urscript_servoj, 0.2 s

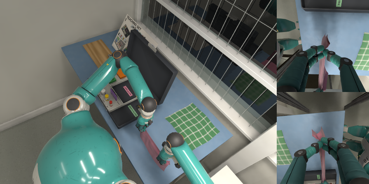R joints 107 77 -60 136 108 -93 -93, 346 -173 155, -1 0 -100, -100 3 1, 0, tips 0 -8 146, 12 2 147, -12 4 147. L joints 129 50 -81 122 -71 82 97, 354 27 155, -1 0 -100, 100 -2 -1, 0, tips 0 8 145, 12 -4 147, -12 -2 147. Torso joints 402. Base. Camera 5 -327 1129, 38 47 -80, 84 -54 7
servoj([1.8643, 1.3375, -1.0530, 2.3754, 1.8771, -1.6240, -1.6188]) # right
rq_move(255) # right
set_thumb([0.000, -0.008, 0.146]) # right
set_index([0.012, 0.002, 0.147]) # right
set_middle([-0.012, 0.004, 0.147]) # right
servoj([2.2429, 0.8767, -1.4078, 2.1263, -1.2435, 1.4343, 1.6909]) # left
rq_move(255) # left
set_thumb([0.000, 0.008, 0.145]) # left
set_index([0.012, -0.004, 0.147]) # left
set_middle([-0.012, -0.002, 0.147]) # left
set_torso([0.402])
set_base([0.000, 0.000, 0.0000])

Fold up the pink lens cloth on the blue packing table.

servoj([1.8483, 1.3265, -1.0613, 2.3315, 1.8679, -1.6293, -1.6564]) # right
set_thumb([0.000, 0.012, 0.136]) # right
set_index([0.012, -0.011, 0.140]) # right
set_middle([-0.012, -0.011, 0.140]) # right
servoj([2.2240, 0.8740, -1.4131, 2.0855, -1.2423, 1.4415, 1.6480]) # left
rq_move(254) # left
set_thumb([0.000, -0.009, 0.137]) # left
set_index([0.012, 0.009, 0.140]) # left
set_middle([-0.012, 0.010, 0.140]) # left
